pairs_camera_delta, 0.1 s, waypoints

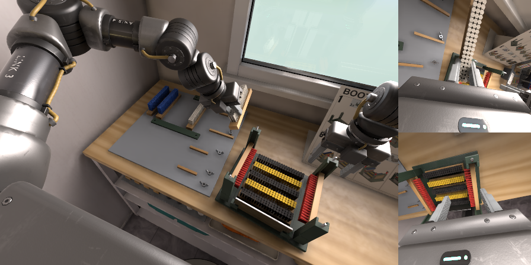R 338 85 495, -6 63 77, 87 42 -27, 70. L 114 -67 605, 56 37 74, 80 -4 -59, 20. Base. Camera 631, 0 -66 -76

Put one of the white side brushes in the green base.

R: position x=-30 y=-56 z=+15 rotation rx=+5.5 ry=-11.8 rz=+4.6 | L: position x=+71 y=+69 z=-75 rotation rx=-10.4 ry=+16.3 rz=-13.6 grip=-20 | base forward=+0 left=+0 turn_left=-0.1
